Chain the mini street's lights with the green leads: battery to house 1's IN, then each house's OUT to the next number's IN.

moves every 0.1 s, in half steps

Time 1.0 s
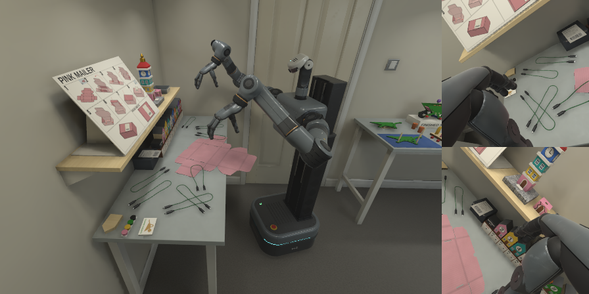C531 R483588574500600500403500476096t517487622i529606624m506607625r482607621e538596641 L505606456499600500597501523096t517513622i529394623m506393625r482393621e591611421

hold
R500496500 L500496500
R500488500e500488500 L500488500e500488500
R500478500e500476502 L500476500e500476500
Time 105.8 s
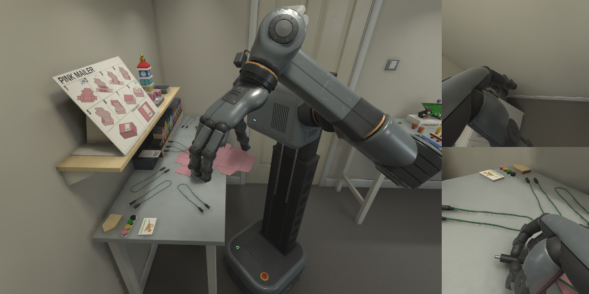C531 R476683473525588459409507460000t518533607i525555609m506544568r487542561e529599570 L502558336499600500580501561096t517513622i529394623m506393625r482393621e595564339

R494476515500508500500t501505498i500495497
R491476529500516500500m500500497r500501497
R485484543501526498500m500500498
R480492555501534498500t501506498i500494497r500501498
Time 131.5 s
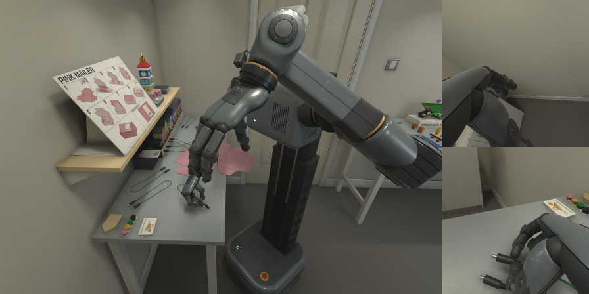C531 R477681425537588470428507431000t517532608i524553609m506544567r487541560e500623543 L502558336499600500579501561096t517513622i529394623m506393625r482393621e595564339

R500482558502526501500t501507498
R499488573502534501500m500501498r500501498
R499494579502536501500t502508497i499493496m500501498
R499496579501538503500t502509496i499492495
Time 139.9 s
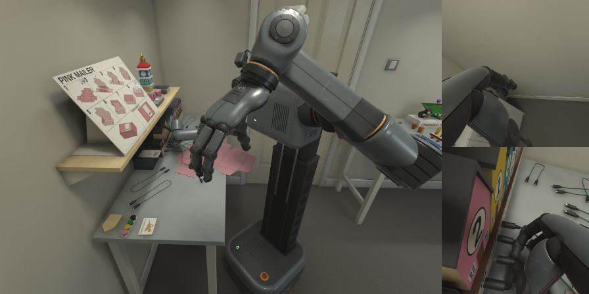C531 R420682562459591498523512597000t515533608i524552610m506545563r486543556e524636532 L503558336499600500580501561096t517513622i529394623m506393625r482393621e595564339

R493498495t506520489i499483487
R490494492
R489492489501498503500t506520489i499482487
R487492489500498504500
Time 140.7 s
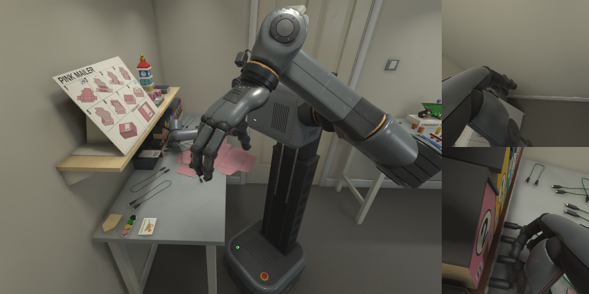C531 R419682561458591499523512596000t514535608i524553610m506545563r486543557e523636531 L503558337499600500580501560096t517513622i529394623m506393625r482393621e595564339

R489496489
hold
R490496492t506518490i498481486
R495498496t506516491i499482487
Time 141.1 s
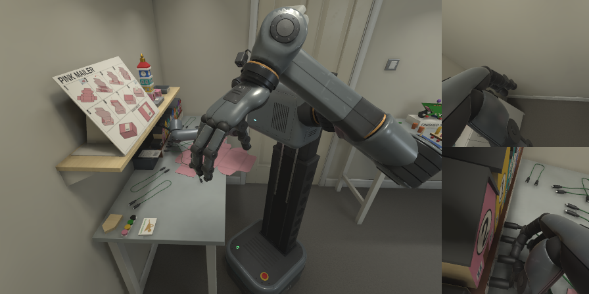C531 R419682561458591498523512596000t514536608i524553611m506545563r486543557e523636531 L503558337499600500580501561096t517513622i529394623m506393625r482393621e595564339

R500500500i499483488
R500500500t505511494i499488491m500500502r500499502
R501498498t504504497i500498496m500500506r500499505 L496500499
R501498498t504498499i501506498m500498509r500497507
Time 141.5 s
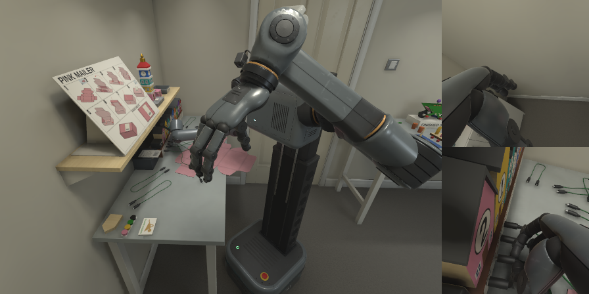C531 R419682561458591498522513597000t515535608i525555610m506544567r487542560e524636531 L502558336499600500579501561096t517513622i529394623m506393625r482393621e595564339

Rt504497500i501506499m500499508r500498507
R499498502502500501500t503497500i501506500m500500506r500499505 L499500502
Ri500503500
Ri500501500
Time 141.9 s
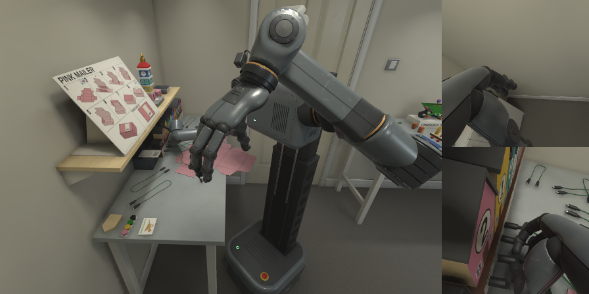C531 R419681561457590499522512597003t518532608i525560608m506544575r487540566e524636532 L502558336499600500579501561096t517513622i529394623m506393625r482393621e595564339

R502502501497502501500
R503504499492512503500
R504506495488522508500
R504508491486526509500i500500501 L501500498
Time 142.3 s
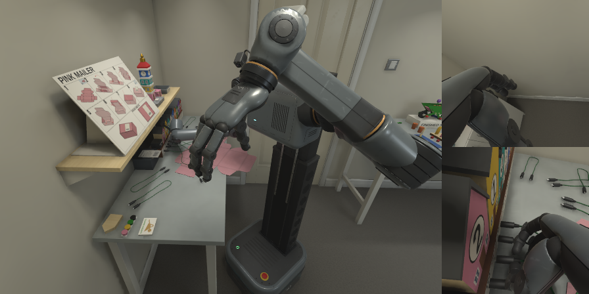C531 R420682560453588498532519593003t518532608i525559608m506544575r487540566e524637529 L502558336499600500579501561096t517513622i529394623m506393625r482393621e595564339

R505508493486526509500t500501500e496506483
R501506496491516507500
Rt499501500
hold
Rt500502500i500497500
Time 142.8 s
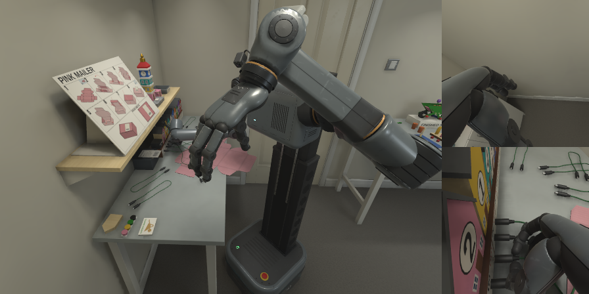C531 R420682560450586498540525588002t517533608i525559609m506544575r487540566e523638527 L502558336499600500580501561096t517513622i529394623m506393625r482393621e595564339

Rt500505500i499495500
Ri499495500
Rt500504500i500494500
Rt501501499i500497498
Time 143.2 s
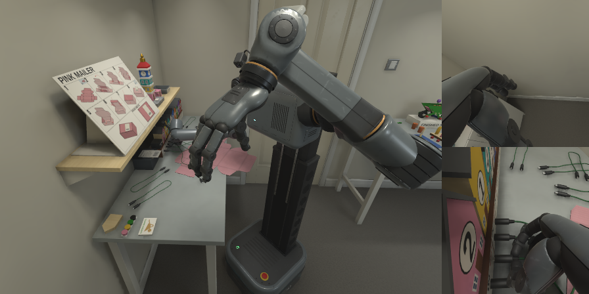C531 R420683560450586498540525588000t517536608i525555610m506544575r487540566e523638527 L502558336499600500580501561096t517513622i529394623m506393625r482393621e595564339

R500500500t501506497i499493496m500500497r500500498
Rt502511494i499489493r500500497
Rt502512494i499489493m500500497
Rm500500497r500500497
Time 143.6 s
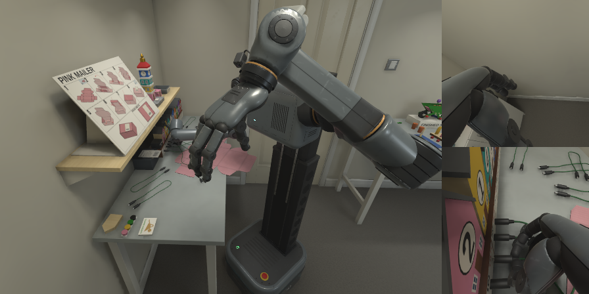C531 R420683560450586498540525588000t516538607i525554609m506544572r487540564e523638527 L502558336499600500580501561096t517513622i529394623m506393625r482393621e595564339

Rm500500497r500500497
Rm500500497r500500497
Rm500500497r500500497
hold
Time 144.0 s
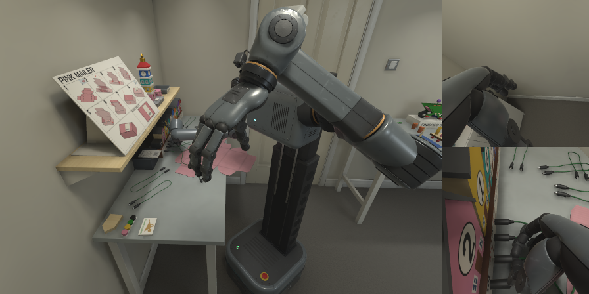C531 R420683560450586498540525588000t516538607i525554609m506544568r487540560e523638527 L502558336499600500580501561096t517513622i529394623m506393625r482393621e595564339

Rt503512494i499487492m500500497r500501498
R497498497t504516491i499483488m500500497r500501498
R491498494t504517491m500500497
R490498494i499482487m500501498r500501499
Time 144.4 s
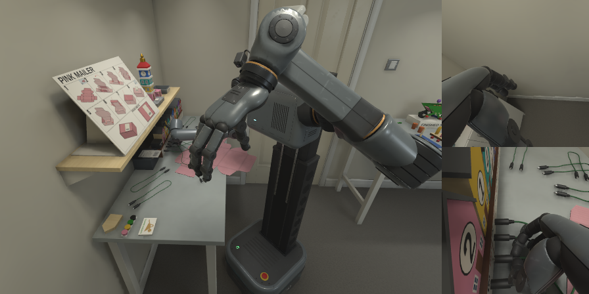C531 R420683560450587498540525588000t516539606i525555610m506544565r487541558e523638527 L502558336499600500580501561096t517513622i529394623m506393625r482393621e595564339

R486496492r500501499
R483498489
R479498487 L499502497
R477498487499498502500
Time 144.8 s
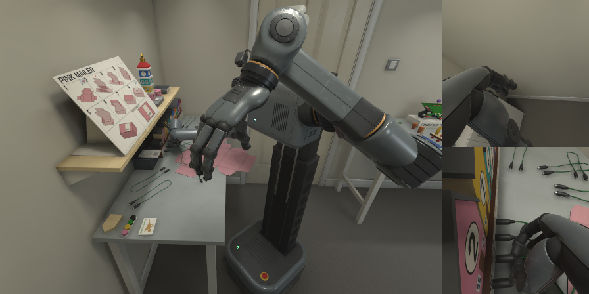C531 R419682560450587499541525588000t516541606i525555610m506545564r487542557e522638527 L503558337499600500580501560096t517513622i529394623m506393625r482393621e595564339

R477498489 L497502497
R478498489
hold
hold
R486498492t505517489i498477483r500501500
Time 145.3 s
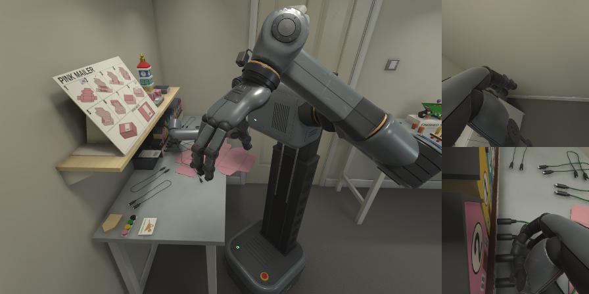C531 R419682560450587498541525587000t516542606i525556610m506545564r487542557e521638526 L503558337499600500580501560096t517513622i529394623m506393625r482393621e595564339

R491500494t507523484i498472476
R497500497t507523483i498472475
R501498496t507523483i498471475
R501498496
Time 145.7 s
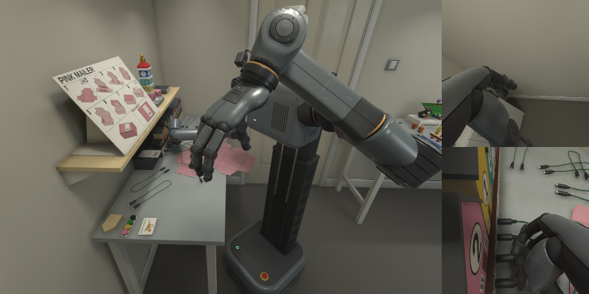C531 R419682560450586498541526588000t515543605i525556610m506545564r486543557e522638526 L503558336499600500579501561096t517513622i529394623m506393625r482393621e595564339

R501498496 L498500499
Rt506515490i498478482m500499502r500499502
Rt504500498i500492493m500500506r500498506
R501498496t503489502i501504498m500499510r500499507
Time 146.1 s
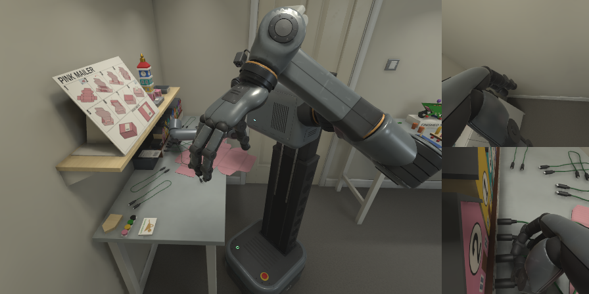C531 R419682560450586498540526588000t515543605i525556610m506544565r487542558e522638526 L502558336499600500579501561096t517513622i529394623m506393625r482393621e595564339

Rt503488503i501506499m500499508r500499506
Rt502489503i501506500m500500505r500499505
Rm500500502
Rt499499500i500501500
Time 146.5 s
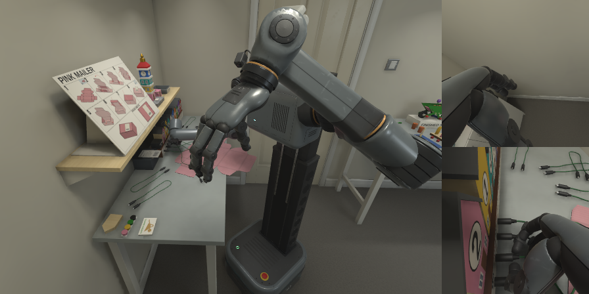C531 R419682559449586498540526588006t518530608i525561609m506544574r487540566e522638527 L502558336499600500579501561096t517513622i529394623m506393625r482393621e595564339

L499500502
R502498501
R504492501t499499500i500502500
R511480500t500499500 L500500500
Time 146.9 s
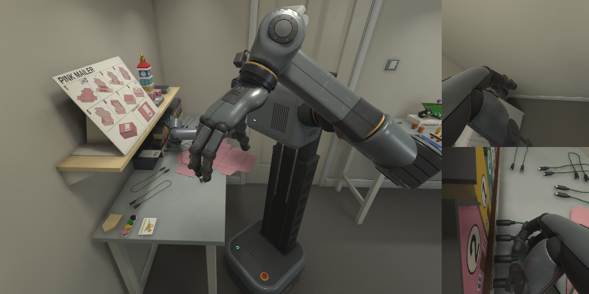C531 R420681560450586498540526588007t517530608i525563609m506544575r487540567e523638527 L502558336499600500579501561096t517513622i529394623m506393625r482393621e595564339

R518472499t500498500i500503500
R524468499
R529468498t500498500i500502500
R524474499t500498500
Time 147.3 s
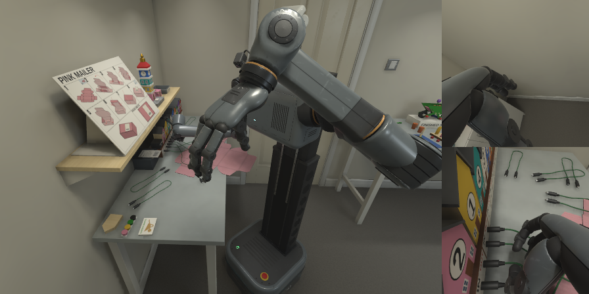C531 R425674559449586498540525588010t517528607i526565609m506544575r487540567e527638527 L502558336499600500580501561096t517513622i529394623m506393625r482393621e595564339

R515482500e514498508
hold
R502498501
hold
hold
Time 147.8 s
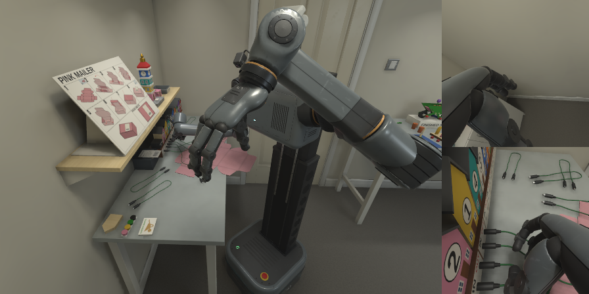C531 R426673559450586498540526588011t517527607i526565609m506544575r487540567e529638528 L502558336499600500580501561096t517513622i529394623m506393625r482393621e595564339

R504500495500496500500
R509500488500488500500
R514500480502478501500
R520500471503470499500e545486527
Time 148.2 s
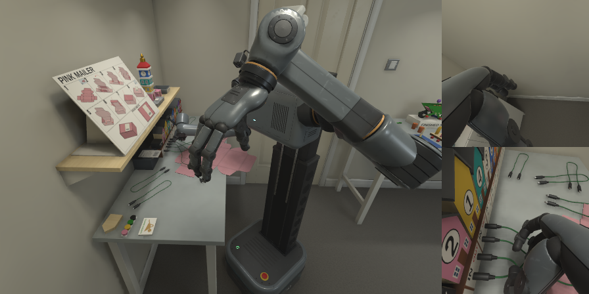C531 R429673556450586493529525592011t517527607i526565609m506544575r487540567e533638528 L502558336499600500579501561096t517513622i529394623m506393625r482393621e595564339

R522500466503466499500e550478542
R523502464502464501500e552476538
R526502463502464501500
R526502463502464501500
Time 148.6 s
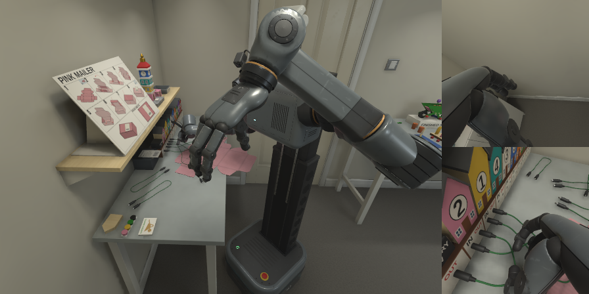C531 R434673547453587482504522597011t517527607i526565609m506544575r487540567e544633535 L502558336499600500579501561096t517513622i529394623m506393625r482393621e595564339

R524502460502462501500 L501500498
R524502462502462501500
R524500462502462501500
R524500462500462500500e535470527
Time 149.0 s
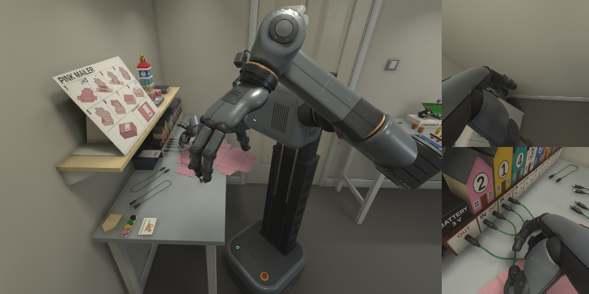C531 R439673538460587471476520595011t517527607i526565609m506544575r487540567e554629538 L502558336499600500580501561096t517513622i529394623m506393625r482393621e595564339

R524502462500464500500e532468528
R524502462502464501500e530472523
R524502462502462501500e530478510
R522500461501462503500
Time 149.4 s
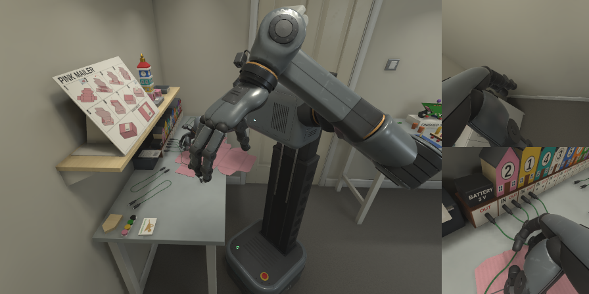C531 R445674530468587463451518585011t517527607i526565609m506544575r487540567e560623543 L502558336499600500579501561096t517513622i529394623m506393625r482393621e595564339

R524500462501462503500
R524502462502464501500
R522502461502464501500
R522500461501462503500
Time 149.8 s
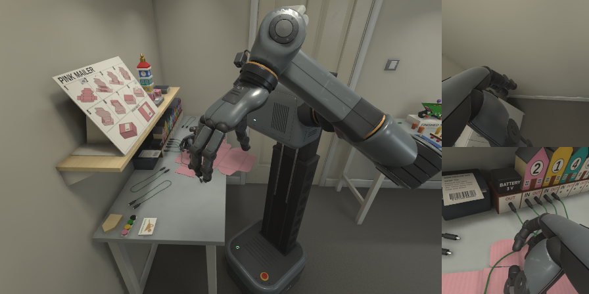C531 R450674521478588457430516569011t517527607i526565609m506544575r487540567e564617547 L502558336499600500580501561096t517513622i529394623m506393625r482393621e595564339

R522502461499462502500
R524500462499462502500
R522500461501464503500e493462538
R522500461501464503500e486462540
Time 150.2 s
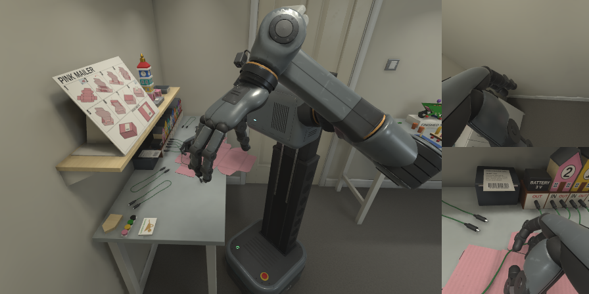C531 R455674512489588454413514547011t517527607i526565609m506544575r487540567e565610554 L502558336499600500580501561096t517513622i529394623m506393625r482393621e595564339

R522502461499462502500
R522502461499462502500
R521500459499462502500
R521500459499464502500
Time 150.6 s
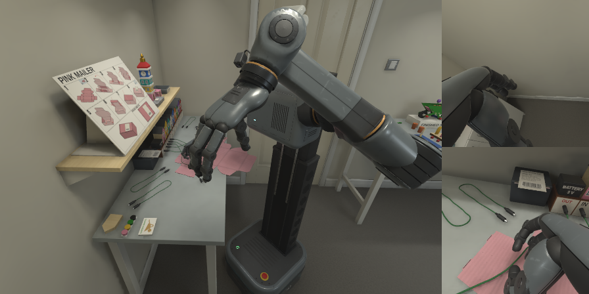C531 R460674504499588452404513524011t517527607i526565609m506544575r487540567e560602562 L502558336499600500580501561096t517513622i529394623m506393625r482393621e595564339

R523502460499464504500
R522500461499462504500
R522500461499462502500
R521500459499462502500
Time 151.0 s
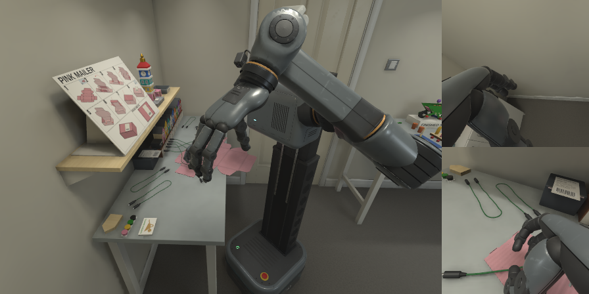C531 R466675495512588454401510494011t517527607i526565609m506544575r487540567e551596568 L502558336499600500580501561096t517513622i529394623m506393625r482393621e595564339

R521502459499464502500
R521500459499464504500e426464524
R521500459497464503500e421464520
R519504462497464501500e426474512
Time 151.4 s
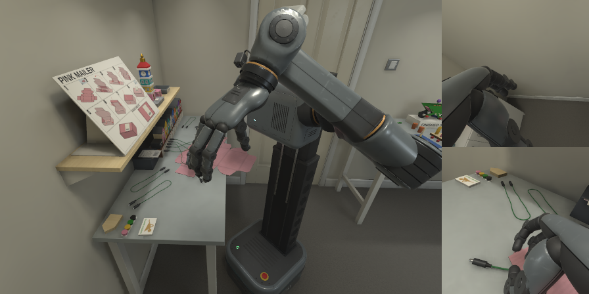C531 R471675486522588457406508467011t517527607i526565609m506544575r487540567e537589573 L502558336499600500579501561096t517513622i529394623m506393625r482393621e595564339

R516510470500472500500e442486505
R512514477500480500500
R507516488497488501500
R504514495
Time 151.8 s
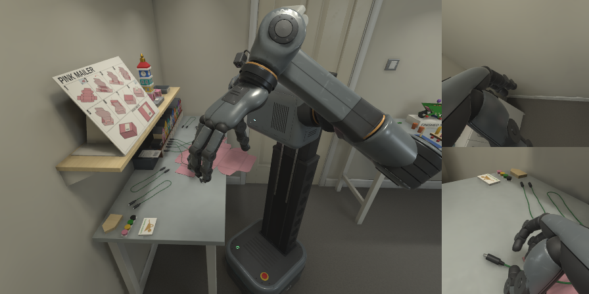C531 R473678482527588460411507455011t517527607i526565609m506544575r487540567e527588574 L502558336499600500579501561096t517513622i529394623m506393625r482393621e595564339

R501508498500500500500
R500502500
hold
hold
R500506494
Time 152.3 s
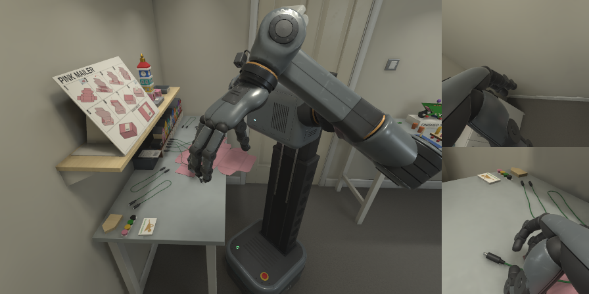C531 R473679482527588460411507455011t517527607i526565609m506544575r487540567e527589573 L502558336499600500580501561096t517513622i529394623m506393625r482393621e595564339

R503512486500502500500
R505522476500504500500
R507530471500504500500
R507530471500504500500
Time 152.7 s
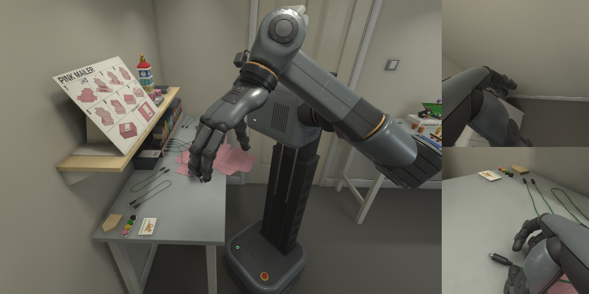C531 R474683477526588459410507457011t517527607i526565609m506544575r487540567e530597571 L502558336499600500580501561096t517513622i529394623m506393625r482393621e595564339

R505528476
R503524488
R501520498
R499514502
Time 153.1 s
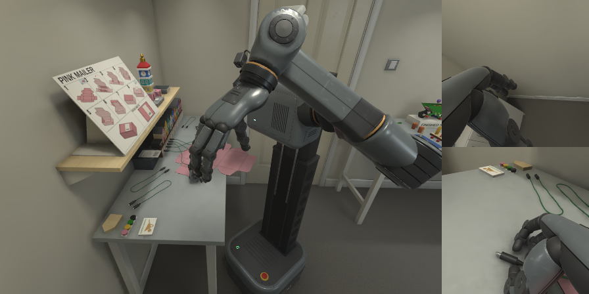C531 R474688474525588459409506458011t517527607i526565609m506544575r487540566e532604568 L502558336499600500580501561096t517513622i529394623m506393625r482393621e595564339

R501512503
hold
R501512503
hold
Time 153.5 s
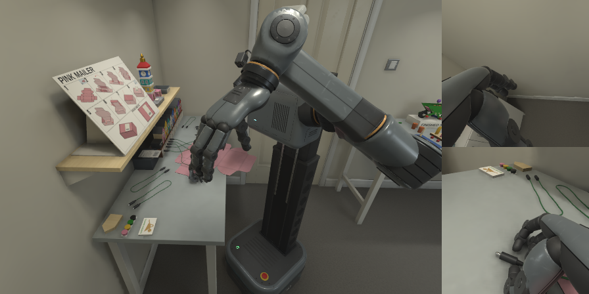C531 R474688474524588459409505458011t517527607i526565609m506544575r487540566e533604567 L503558336499600500580501561096t517513622i529394623m506393625r482393621e595564339

hold
R500506504r500501501
R498502506
Rr500501501
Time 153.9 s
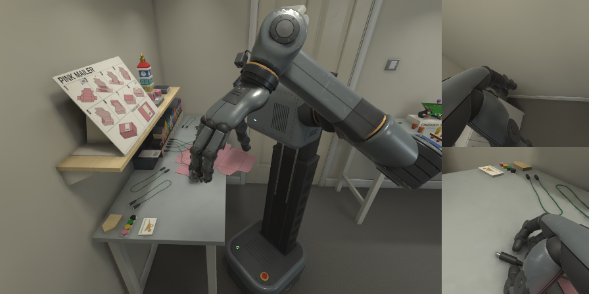C531 R474688474524588460409506458011t517527607i526565609m506544575r487540567e532604567 L502558336499600500579501561096t517513622i529394623m506393625r482393621e595564339

R499504504
hold
Rt500505500i499495500
hold
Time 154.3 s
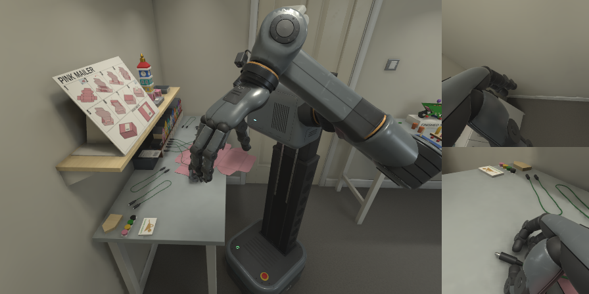C531 R474688474525588459409506458008t517529607i525563609m506544575r487541567e532604568 L503558336499600500579501561096t517513622i529394623m506393625r482393621e595564339

Ri499495500 L497500501
Ri499495500
Rt500501500i499495500
Rt500501500i499495500
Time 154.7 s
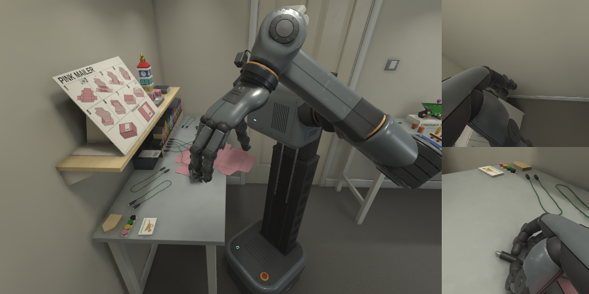C531 R474688474525588459409506458002t517532608i525557609m506544575r487541567e532604568 L502558336499600500579501561096t517513622i529394623m506393625r482393621e595564339

Rt500503500i500497500
Rt500502499i500498499r500500499
Rt501504498i500496497m500500497r500500497
Ri500495497
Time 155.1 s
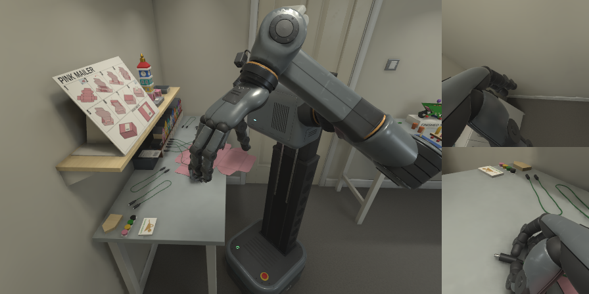C531 R474688474525588459409506458000t517533607i525555609m506544573r487541565e532603568 L502558336499600500580501561096t517513622i529394623m506393625r482393621e595564339

Rm500500497r500500497
R501500503m500500497r500500497
R503494503m500500497r500500497
R502486501m500500497r500500497
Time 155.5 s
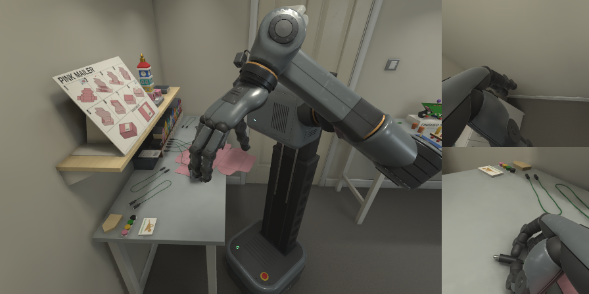C531 R474687475525588459409507458000t517533607i525555609m506544569r487541562e531603568 L502558336499600500580501561096t517513622i529394623m506393625r482393621e595564339

R500480500t501503500i500497499m500500497r500500497
R500480500t501502500r500501498
R500486500m500501500r500501500
Rm500500501
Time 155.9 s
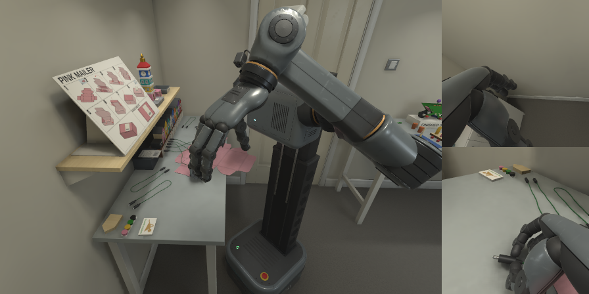C531 R474684474526588459409507458000t517533608i525555609m506544567r487542560e531601569 L502558336499600500580501561096t517513622i529394623m506393625r482393621e595564339

Rr500500501
hold
hold
hold
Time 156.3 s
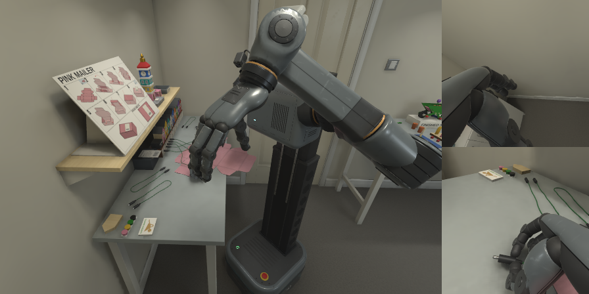C531 R474684474526588459409507458000t517533608i525555609m506544568r487542560e531600569 L502558336499600500580501561096t517513622i529394623m506393625r482393621e595564339

R499492502500502500500t501504498i500496497
R498482506500504500500t501505498i500495497m500501498r500500498
R494476519500510500500t501506498m500500497
R490476537502516501500m500500497r500501497
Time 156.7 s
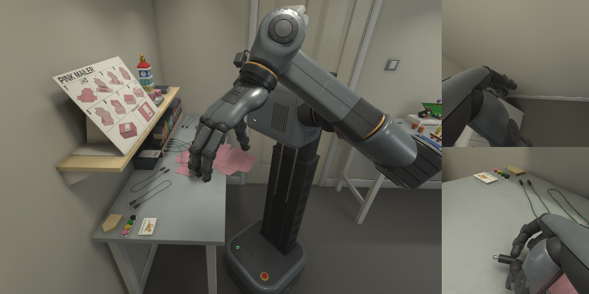C531 R473680477523588458407507463000t517533608i525555609m506544566r487542559e533598570 L502558336499600500579501561096t517513622i529394623m506393625r482393621e595564339

R487484555502526501500m500500497
R483494569500534500500i500494497m500501498
R480498576500538500500
R480500578502538501500t501507497i500493496
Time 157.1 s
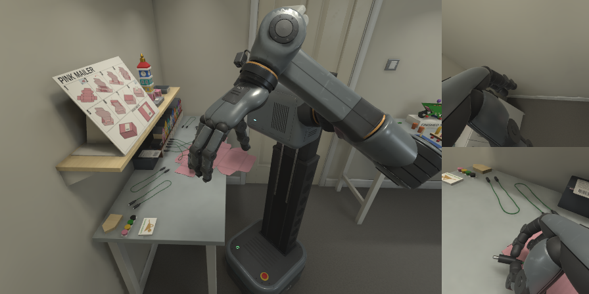C531 R469678492513588454401507487000t517533608i525555609m506545563r486542557e547596569 L502558336499600500579501561096t517513622i529394623m506393625r482393621e595564339

R479500580504538501500t501509496i499492495
R478500577502538501500t501510496i499491495
R479500575502538501500t501511495i499490494
R480500576502538501500t502512495i499489493
